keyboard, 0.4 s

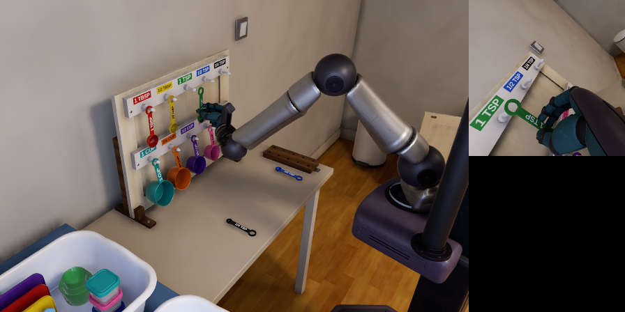R -97 573 1213, -82 0 58, 58 1 82, 10, tips 15 35 124, 24 60 125, 6 60 125, -10 42 59, -22 40 54. Base. Camera 904, 1 52 85, 100 -1 0

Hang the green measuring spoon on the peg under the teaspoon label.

> a14 w9 i1 e1 x10
